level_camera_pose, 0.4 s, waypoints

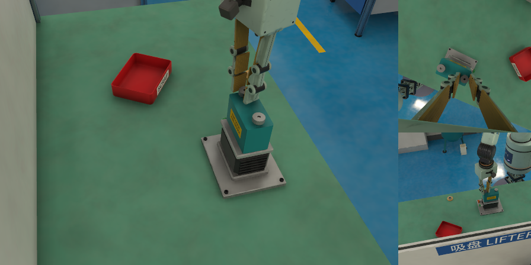R 114 529 632, 0 100 0, -55 0 84, 32. Base. Camera 732, 3 73 68, 100 -3 0
R529632408500600500445500584032 B500500500

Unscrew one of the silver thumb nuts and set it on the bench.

R529632408500600500465500594032
